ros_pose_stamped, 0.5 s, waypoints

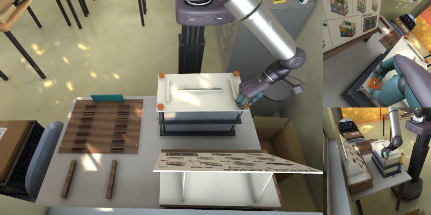R 526 180 253, 0 -1 -100, 27 -96 1, 18, tips 15 28 124, 24 62 126, 8 61 125, -10 43 56, -22 42 51. Base. Camera 999 -123 917, -57 -6 -82, -3 100 -6
pose: {position: {x: 0.5258, y: 0.1795, z: 0.2529}, orientation: {x: 0.991, y: 0.137, z: -0.001, w: 0.003}}
gripper: {position: 0.0185}
thumb: {thumb_x: 0.0153, thumb_y: 0.0283, thumb_z: 0.1235}
index: {index_x: 0.0243, index_y: 0.0622, index_z: 0.1257}
middle: {middle_x: 0.0079, middle_y: 0.0615, middle_z: 0.1250}
ring: {ring_x: -0.0102, ring_y: 0.0433, ring_z: 0.0559}
little: {little_x: -0.0218, little_y: 0.0417, little_z: 0.0510}
base: {forward: 0.0000, left: 0.0000, turn_left: 0.000}

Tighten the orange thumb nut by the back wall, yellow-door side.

pose: {position: {x: 0.5277, y: 0.1816, z: 0.2549}, orientation: {x: 0.999, y: -0.038, z: -0.002, w: 0.002}}
gripper: {position: 0.0038}
thumb: {thumb_x: 0.0210, thumb_y: 0.0604, thumb_z: 0.1095}
index: {index_x: 0.0207, index_y: 0.0432, index_z: 0.1184}
middle: {middle_x: 0.0055, middle_y: 0.0437, middle_z: 0.1161}
ring: {ring_x: -0.0103, ring_y: 0.0436, ring_z: 0.0556}
little: {little_x: -0.0211, little_y: 0.0408, little_z: 0.0519}
base: {forward: 0.0003, left: -0.0006, turn_left: -0.001}
